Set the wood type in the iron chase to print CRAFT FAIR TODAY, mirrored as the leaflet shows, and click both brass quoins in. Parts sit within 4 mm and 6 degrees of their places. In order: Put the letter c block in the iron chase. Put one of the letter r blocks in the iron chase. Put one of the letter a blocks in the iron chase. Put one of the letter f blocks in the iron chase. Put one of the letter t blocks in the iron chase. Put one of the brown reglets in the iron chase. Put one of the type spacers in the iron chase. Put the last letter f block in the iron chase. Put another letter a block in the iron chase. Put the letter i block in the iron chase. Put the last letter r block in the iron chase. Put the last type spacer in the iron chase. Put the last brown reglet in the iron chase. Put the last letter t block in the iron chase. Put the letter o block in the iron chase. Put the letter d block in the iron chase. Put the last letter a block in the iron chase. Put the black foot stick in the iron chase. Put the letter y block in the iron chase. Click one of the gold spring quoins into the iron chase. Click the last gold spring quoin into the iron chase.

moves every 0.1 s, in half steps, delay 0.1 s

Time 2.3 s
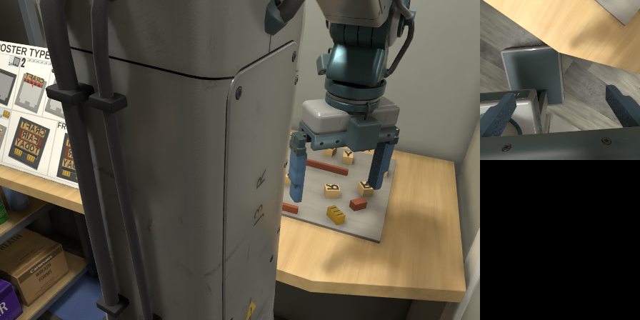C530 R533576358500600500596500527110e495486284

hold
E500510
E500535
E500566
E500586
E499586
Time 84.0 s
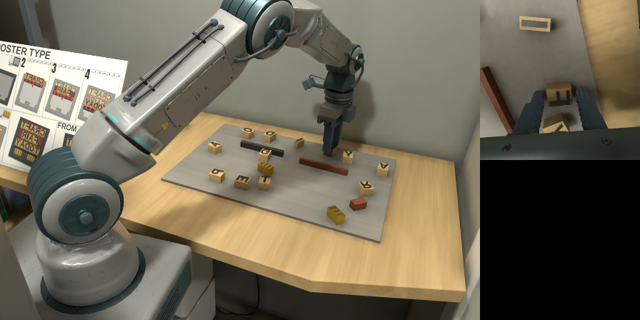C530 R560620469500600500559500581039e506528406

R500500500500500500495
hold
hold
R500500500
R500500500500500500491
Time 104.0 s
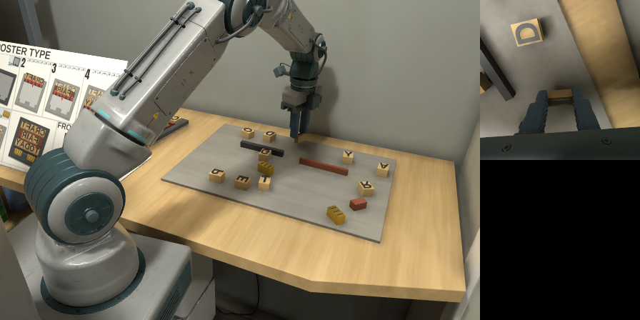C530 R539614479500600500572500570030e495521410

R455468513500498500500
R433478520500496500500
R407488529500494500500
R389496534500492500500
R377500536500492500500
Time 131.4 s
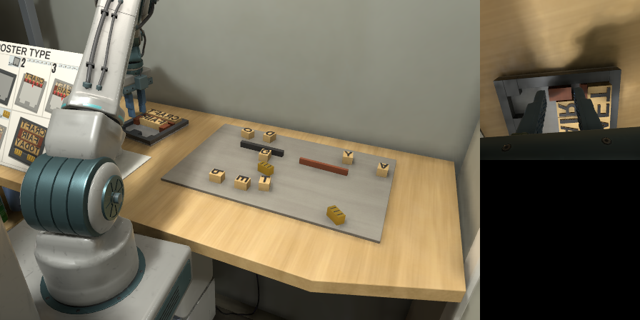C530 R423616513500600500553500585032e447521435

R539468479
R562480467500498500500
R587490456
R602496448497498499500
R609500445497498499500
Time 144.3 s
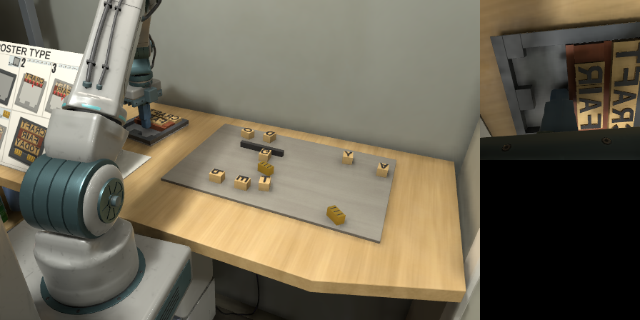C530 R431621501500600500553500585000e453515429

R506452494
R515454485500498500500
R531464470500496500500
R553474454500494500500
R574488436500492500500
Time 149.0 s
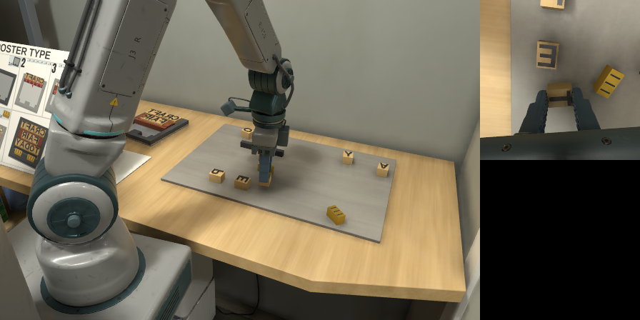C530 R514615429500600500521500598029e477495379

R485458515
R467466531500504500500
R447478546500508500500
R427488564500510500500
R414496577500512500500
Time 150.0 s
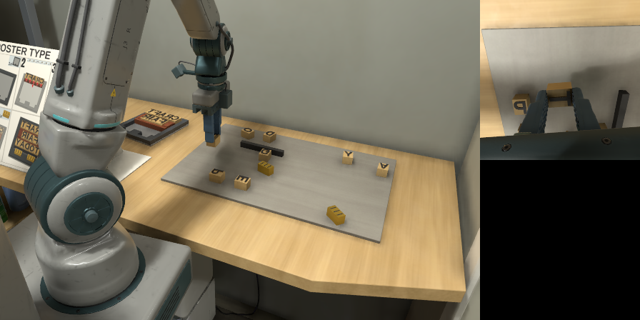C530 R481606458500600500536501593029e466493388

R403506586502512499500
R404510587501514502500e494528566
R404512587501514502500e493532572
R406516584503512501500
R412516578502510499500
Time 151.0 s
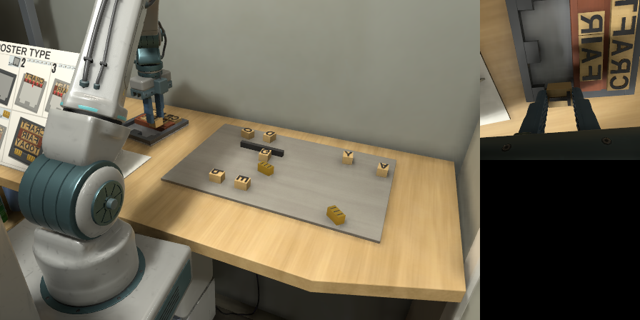C530 R440613493500600500553500585029e458507419

hold
hold
hold
R500506500
R500512500
R500520500
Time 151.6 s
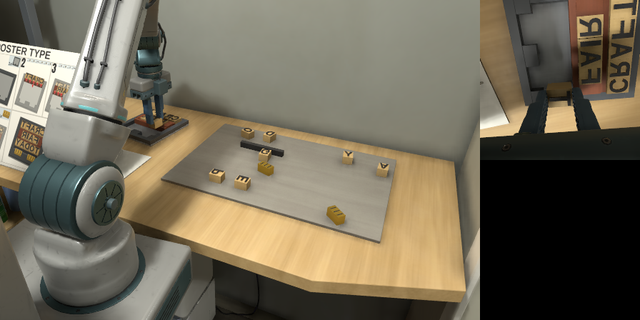C530 R440614493500600500553500585029e458508420

R500524500
R500524500
R500520500
R500514500
hold
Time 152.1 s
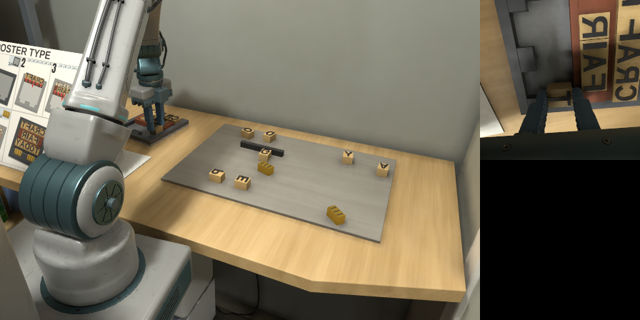C530 R440619493500600500553500585029e458510422

R502502499
R504500495
hold
hold
R500500500499500498500
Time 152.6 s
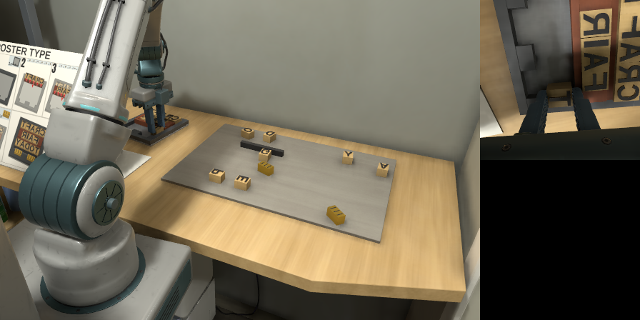C530 R440620493500600501553500585029e458510422

hold
hold
hold
R500500500500500500510
R500500500500500500504
hold
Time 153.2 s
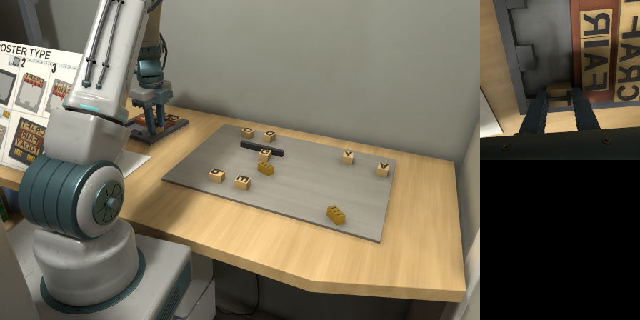C530 R440620493500600500553500585031e458510423

hold
R500498500
R500490500
R500480500
R500470500
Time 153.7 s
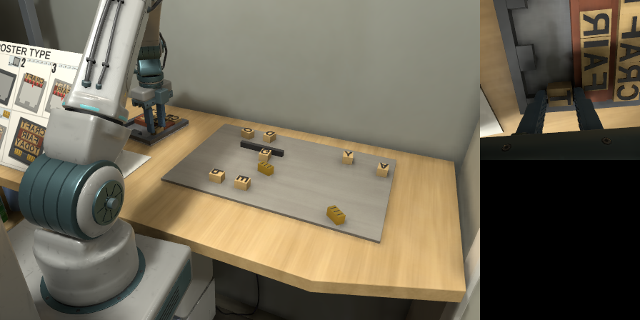C530 R440619493500600500553500585033e458510422

R502464499500502500506
R508462498500508500500
R521466498500518500500
R538474500500530500500
R558486499500544500500
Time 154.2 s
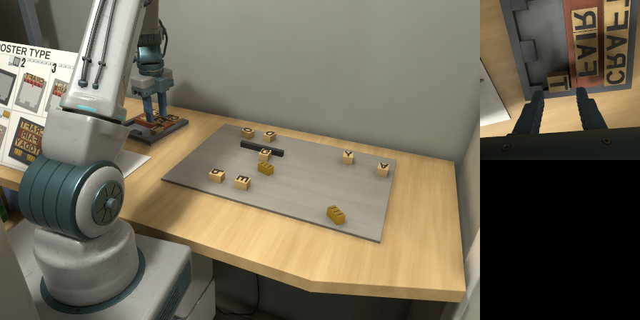C530 R442610493500600500558499581039e458506418

R573494497500556500500
R580498498501562502500
R585498498501566502500
R587500497500568500500
R587500497500568500500
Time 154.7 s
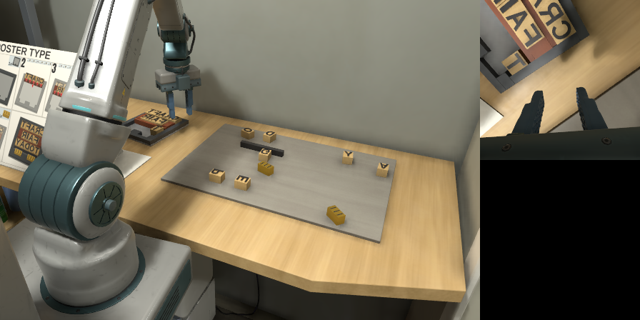C530 R461609493500600500590500544039e461505416

R587500497500566500500
R588502499500566500500
R585504498500568500500
R585508498500568500500
R584510496499566498500
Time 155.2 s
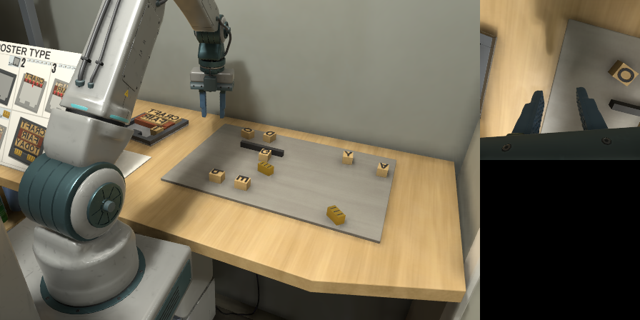C530 R483609492499600500599501484039e466508417

R582512497499564498500
R572512498502556499500
R558512499502544499500
R538510498500530500500
R521506500500516500500
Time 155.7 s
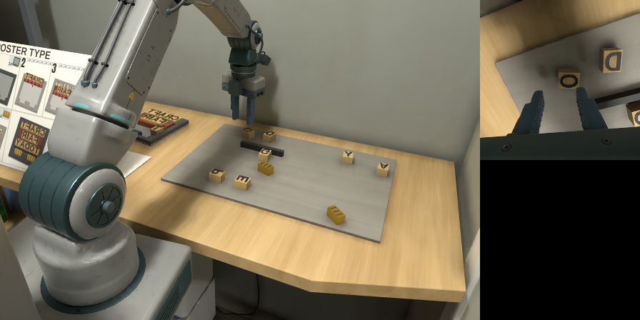C530 R503612492500600500577500436039e471512420

R509504500
hold
hold
hold
R499508498
R499516498
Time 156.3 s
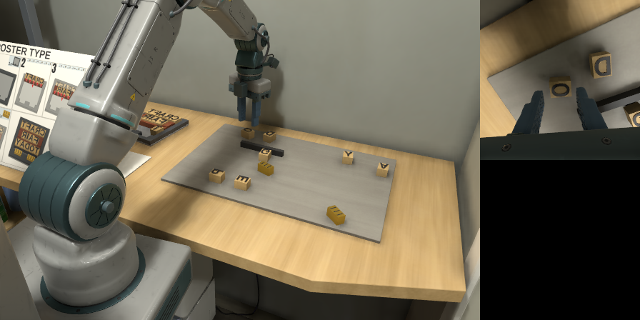C530 R506613492500600500572500431039e472513421

R499524498
R500526500
R500522500500502500500
R500516500
hold
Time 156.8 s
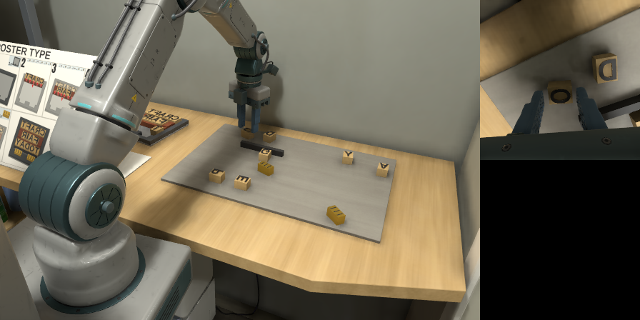C530 R506619492500600500572500431039e473515422

R499504498
R500500500
R500500500500500500495
hold
R500502500
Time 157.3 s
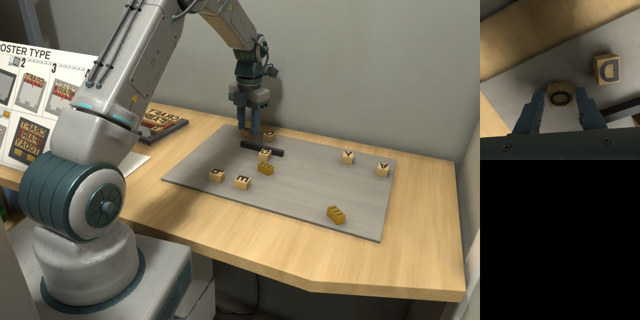C530 R505620492500600500572500430034e473516423

hold
R500500500500500500491
hold
hold
hold
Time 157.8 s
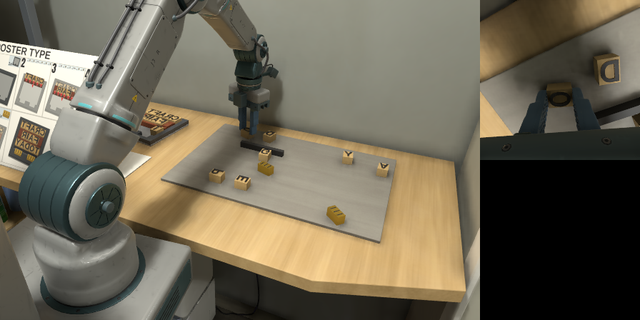C530 R505620492500600500572500430030e473516423

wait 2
R500492500
R500484500
R500470500
R498462501500498500500
R494456501500494500500
R484458499500490500500
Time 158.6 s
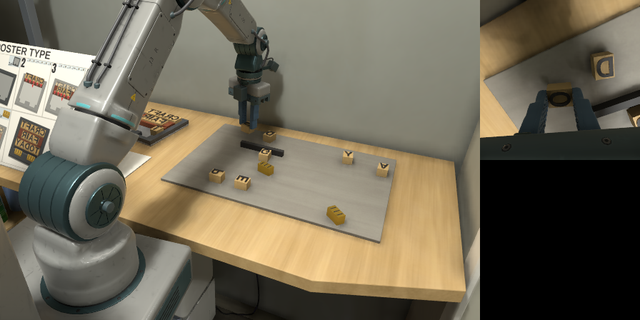C530 R505614492500600500572500431030e472514421

R467466502500478500500
R448476505500464500500
R430490505500450500500
R418496507500440500500
R409500508498434501500
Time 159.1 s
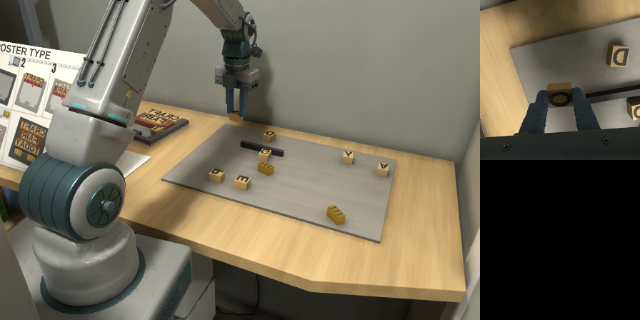C530 R495607492500600500587500451030e468509418

R406500507497432499500e483490493
R406500507500432500500
R408500506500434500500
R407502509500434500500
R405506509500434500500
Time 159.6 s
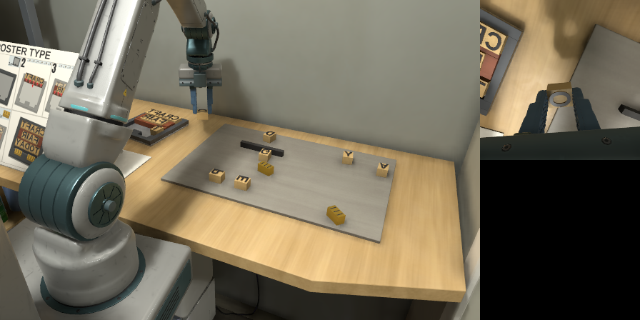C530 R471607494500600500600500510030e462506416

R407510509498432501500
R408514506498432501500
R411516507500436500500
R415516507500440500500
R429516506501450502500
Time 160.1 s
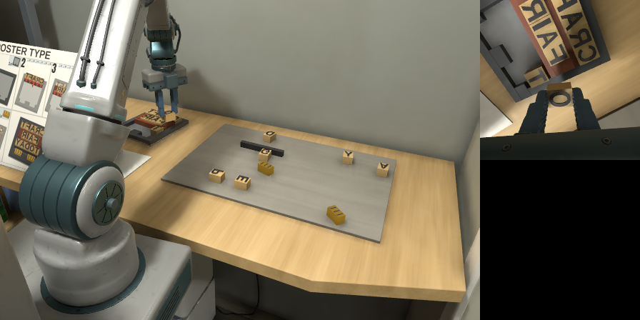C530 R447610496500600500576500565030e457507419

R448514505501462502500
R470510503500476500500
R483506502500488500500
hold
hold
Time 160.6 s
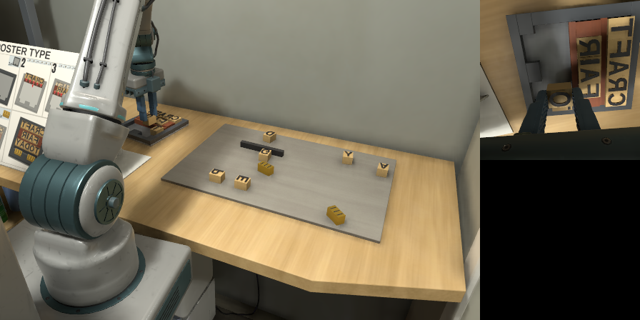C530 R435613497500600500553500585030e455509423

R502500499
hold
hold
R502506499
R500512500
R500522500
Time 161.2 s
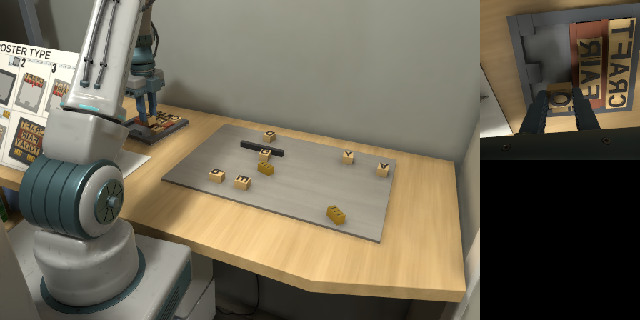C530 R435613497500600500553500585030e455509423

R500526500
R500526500
R500520500
R500512500
R502506499
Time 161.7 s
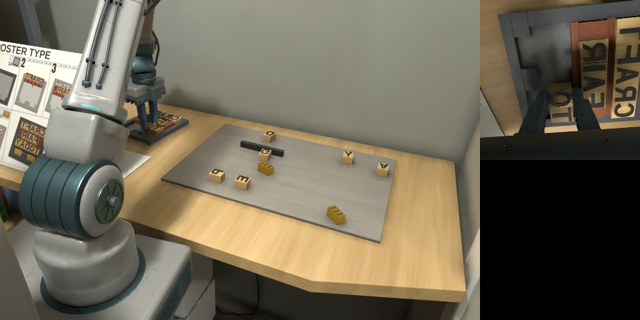C530 R435619497500600500553500585030e455512425

R504502498
R504500495
hold
R500500500
hold
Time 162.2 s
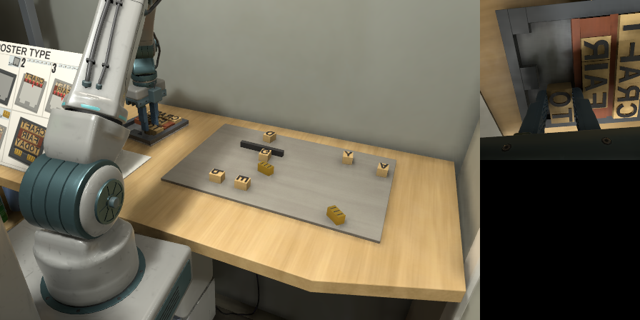C530 R435620496500600500553500585030e456512425

hold
hold
R500500500500500500510
R500500500500500500504
hold
hold
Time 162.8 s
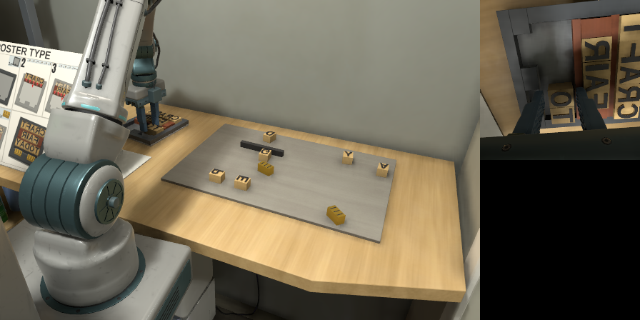C530 R435620496500600500553500585037e455512425

hold
R500494500
R500486500
R500474500
R502466499500500500506
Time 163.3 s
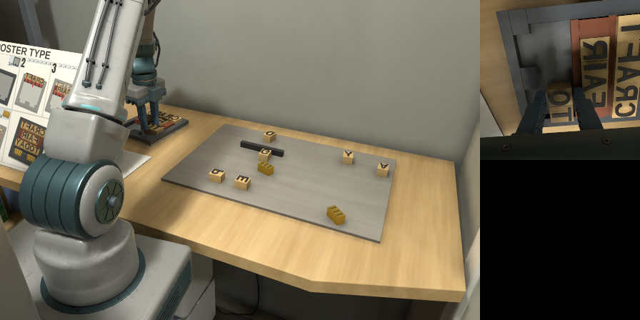C530 R435619496500600500553500585034e455511425

R510462497
R520464496
R545472494500502500500
R570480492
R600490488500504500500
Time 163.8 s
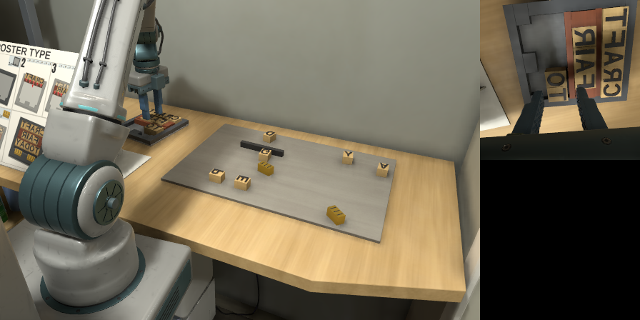C530 R440610496500600500554500584040e457508420

R619496485500504500500
R628500484500504500500
R630502485498504501500
R630502485497504499500
R632504484499504498500
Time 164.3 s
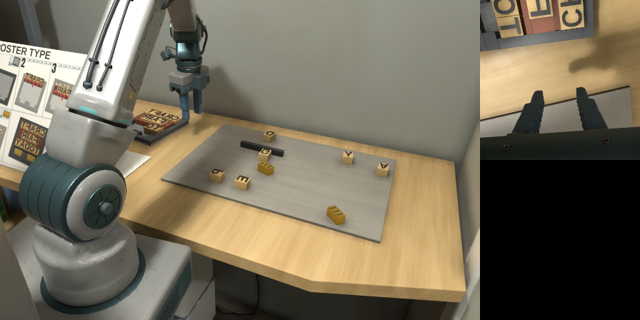C530 R470609493500600500556500583040e469507415

R629506483502506499500e558518485
R629508483
R628510484500504500500
R620512486499504498500
R596512490500504500500
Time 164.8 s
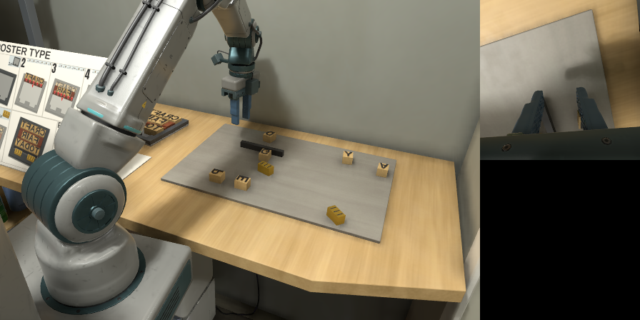C530 R504611489500600500560500580040e483513412

R572510491
R545508494
R523506497
hold
hold
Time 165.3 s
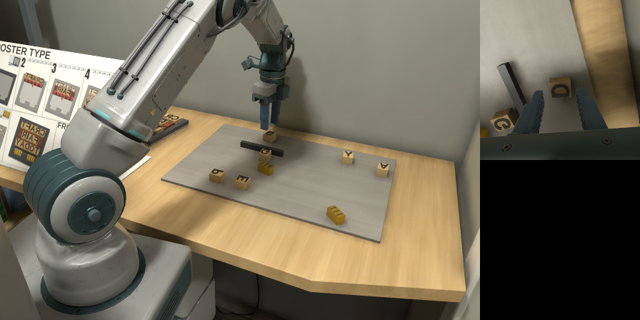C530 R520613487499600500561500579040e491518412

hold
R500508500499502498500
R500516500
R498524501
R498526501
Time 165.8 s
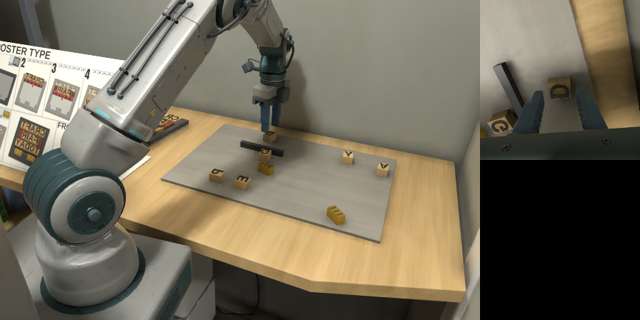C530 R521615487500600500562500579040e491518413

R500522500
R500516500
hold
hold
hold
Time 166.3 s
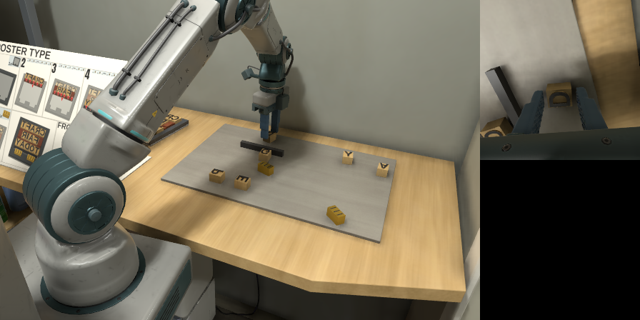C530 R521620487500600500562500579040e492520414

R500500500500500500495
hold
hold
hold
R500500500500500500491
hold
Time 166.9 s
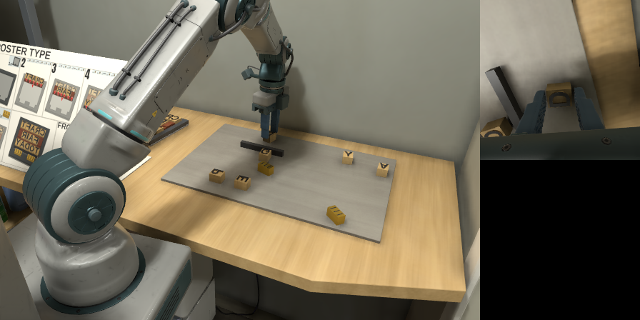C530 R521620487500600500562500579035e491520414

hold
hold
R500500500500500500496
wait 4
R500492500
R499484498
R499470498
R497462499
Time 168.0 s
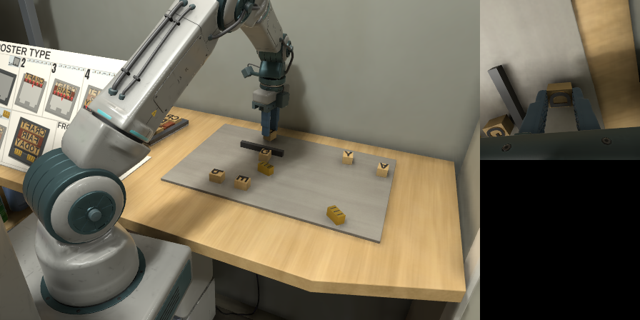C530 R521618487500600500562500579030e491520414

R492456502
R481458503
R458466506
R435478510500498500500
R410488514500496500500
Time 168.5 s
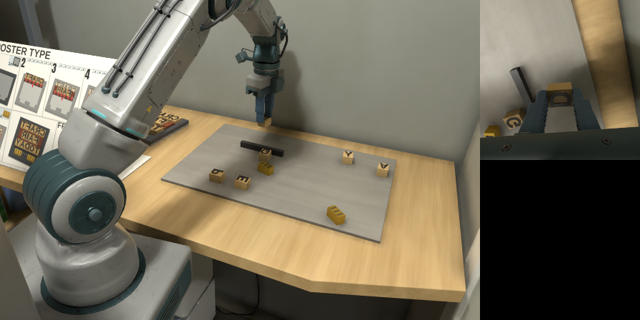C530 R514608488500600500562500579030e487515411

R393496516
R382500517500496500500
R381500518501496502500
R381500518501496502500
R381500518500496500500
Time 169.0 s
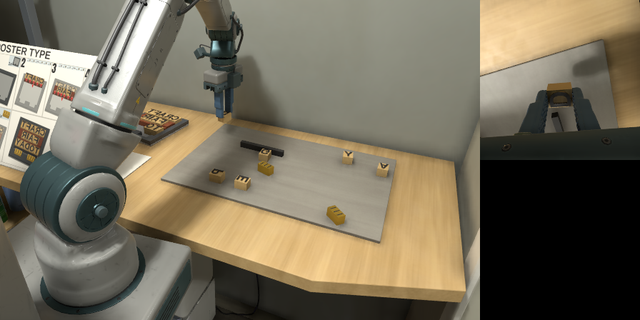C530 R486607492500600500559500581030e476509413

R379502519500496500500
R379504519500496500500
R381508518500496500500
R382512517500496500500
R385516518501496502500
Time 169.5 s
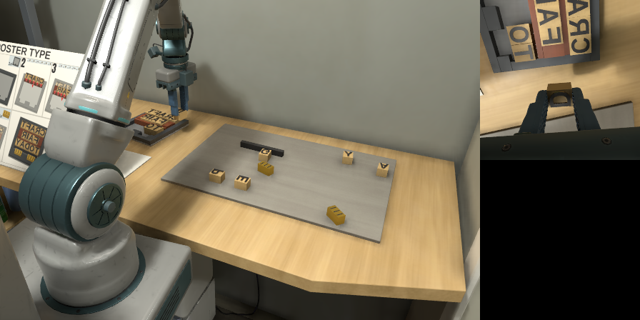C530 R454608496501600500556500583030e463508418

R392516519501496502500
R410516514
R433512511500498500500
R460510505500498500500e490510515
R481506503
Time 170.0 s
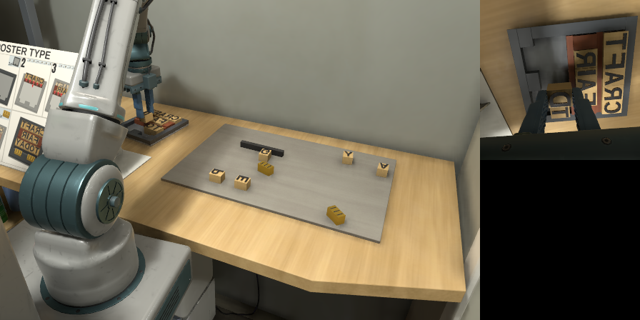C530 R431612499500600500554500584030e453510424

R494504501
hold
hold
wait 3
R500504500
R500512500
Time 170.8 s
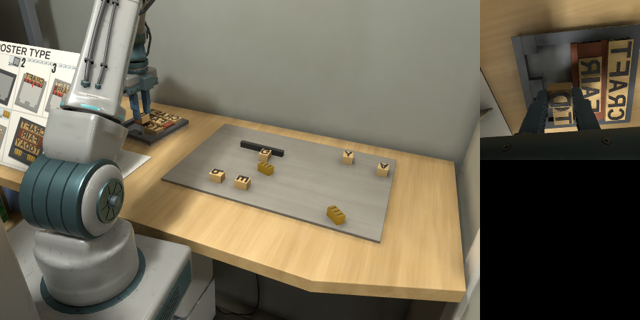C530 R429613500500600500553500585030e453511425

R500522500
R500526500
R500524500
R500520500
R502512499
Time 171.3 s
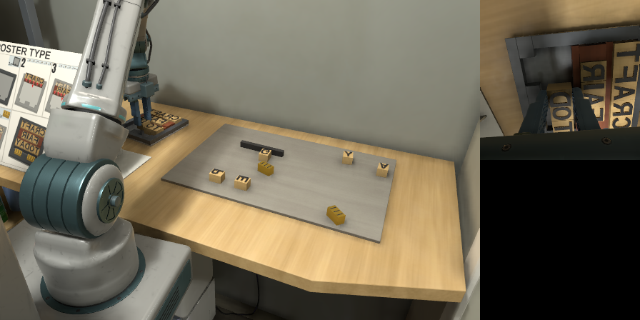C530 R429618500500600500553500585030e453513427

R502506499
R504502498
R504502498
R504500498
hold
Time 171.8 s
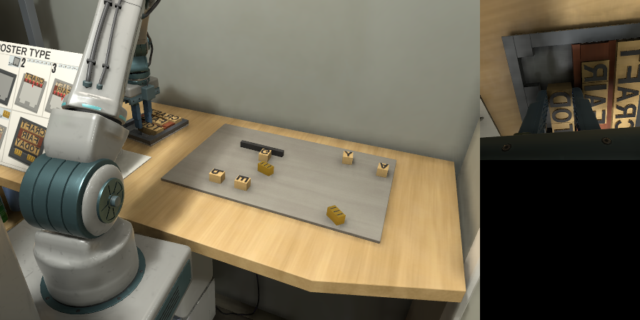C530 R430620499500600500553500585030e453514428

R500500500
hold
hold
hold
R500500500500500500510
R500500500500500500504
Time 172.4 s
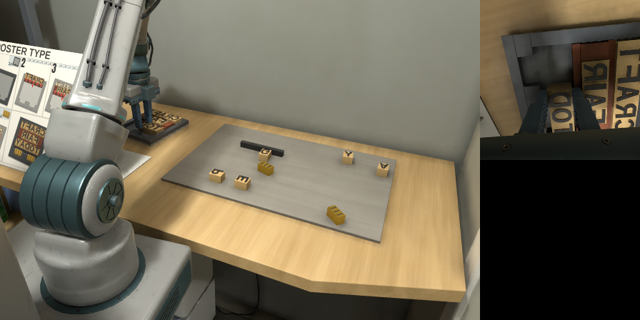C530 R430620499500600500553500585034e453514428

hold
hold
R500496500
R500490500
R500480500
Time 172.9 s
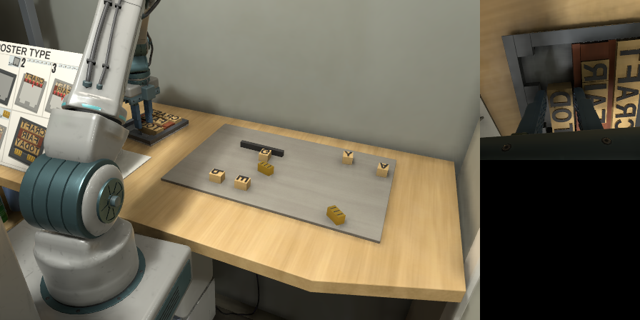C530 R430619499500600500553500585034e453514428

R500470500
R503464496500502500506
R512464493500506500500
R530468489500516500500
R555476480500530500500
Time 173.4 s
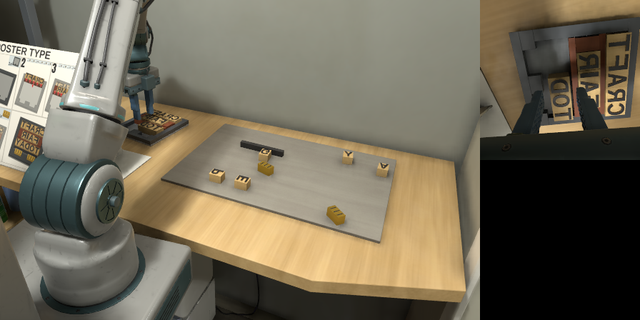C530 R432611499500600500556500583040e453511424

R580486471500546500500
R603494463500556500500
R616498459500564500500
R621500456500568500500
R621500456500568500500
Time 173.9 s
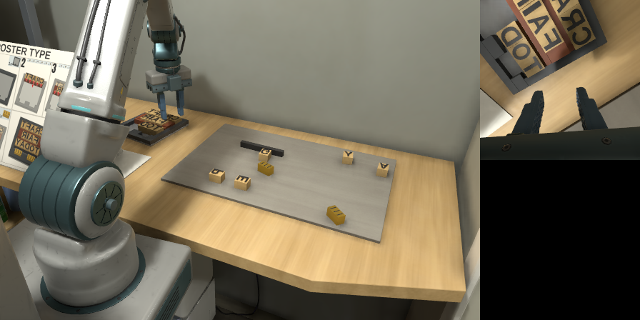C530 R456609490500600500587500549040e458505416

R621500456500568500500
R623500455500568500500
R623498455500568500500
R621498456500568500500
R621500456500568500500
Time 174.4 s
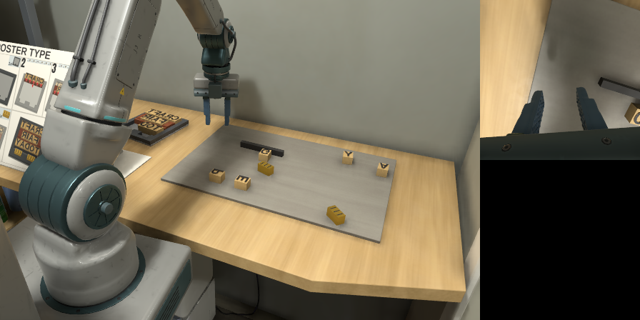C530 R488609479500600500599500489040e465502408

R621500456500568500500
R621500456500568500500
R621500456500568500500
R622500458499568498500
R622498458499566498500
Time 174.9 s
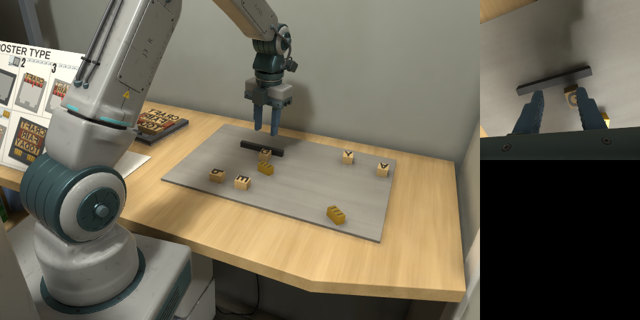C530 R520609468499600500574500433040e474504407

R620500457500566500500
R621500456502568499500e554532499
R622502458502568499500e557538501
R621504456499568498500e559544505
R622508458499568498500e561552508
